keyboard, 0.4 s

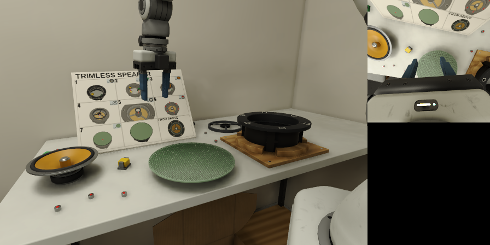R -86 76 579, -8 99 10, 79 0 61, 58. Camera 276, -1 27 96, 100 2 0

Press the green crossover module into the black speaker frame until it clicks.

> a91 f35 s1 e10
